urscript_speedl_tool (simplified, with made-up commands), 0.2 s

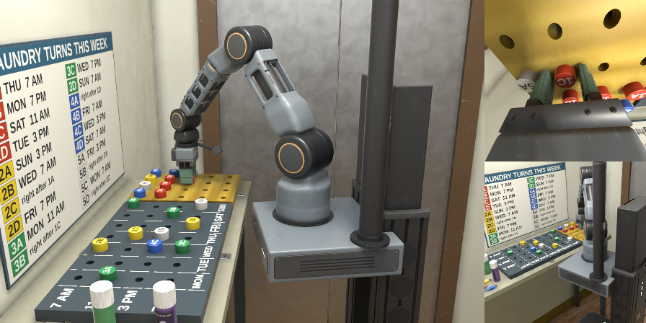R -178 498 1460, 0 100 0, -9 0 -100, 45. Base. Camera 540, 0 29 96, 100 2 0

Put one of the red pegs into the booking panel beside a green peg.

speedl(in_tool([0.000, 0.000, 0.018, 0.00, 0.00, 0.00]), a=5)
rq_move(193)
set_base([0.000, 0.000, 0.00])
